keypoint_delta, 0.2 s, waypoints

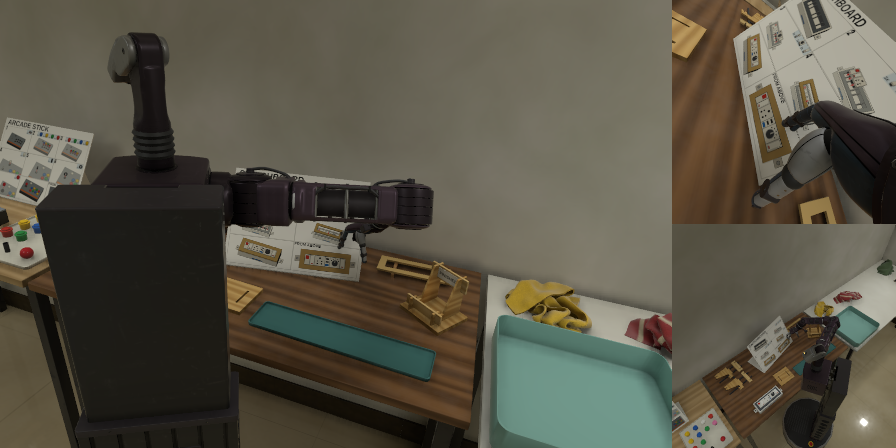R 91 610 1083, -6 100 -1, -65 -3 76, 81, tips 13 -10 103, 20 86 105, 5 90 105, -8 34 56, -18 33 49. Base. Camera 722, 3 44 90, 100 -7 0

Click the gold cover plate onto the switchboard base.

R564503514475499488522499518t500500500i500503499m500499500r500500499l500500499 B500500500
